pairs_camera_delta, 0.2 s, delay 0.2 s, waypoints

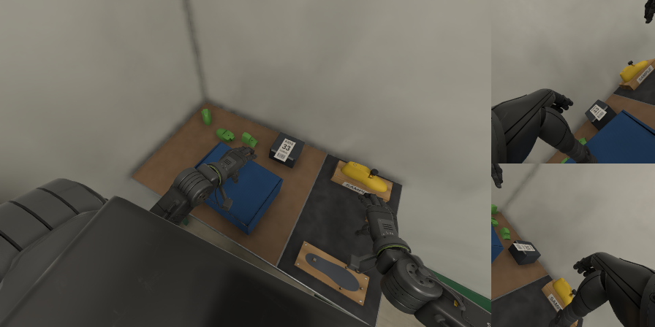R 306 138 546, 8 11 99, 16 -98 9, 81, tips 13 -11 103, 17 89 104, 4 89 105, -11 90 102, -24 88 86. L -3 14 626, 29 19 94, -57 82 1, 81, tips 13 10 103, 18 -89 104, 3 -89 105, -10 -90 102, -23 -87 86. Base. Head 25 57. Camera 781, 0 -54 -84

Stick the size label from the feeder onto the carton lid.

R: position x=+4 y=+1 z=+2 rotation rx=+0.0 ry=-0.1 rz=+0.0 thumb thumb_x=+0 thumb_y=+1 thumb_z=+0 index index_x=+1 index_y=+0 index_z=+0 middle middle_x=+0 middle_y=+0 middle_z=+0 ring ring_x=+0 ring_y=+1 ring_z=+0 little little_x=+0 little_y=+0 little_z=+0 | L: position x=+4 y=+0 z=+0 rotation rx=+0.1 ry=+0.0 rz=+0.2 thumb thumb_x=+0 thumb_y=-1 thumb_z=+0 index index_x=+0 index_y=+0 index_z=+0 middle middle_x=+0 middle_y=+0 middle_z=+0 ring ring_x=+0 ring_y=+0 ring_z=+0 little little_x=+0 little_y=-1 little_z=+0 | base forward=+31 left=-11 turn_left=-5.4 | head pan=-0.1 tilt=+0.0
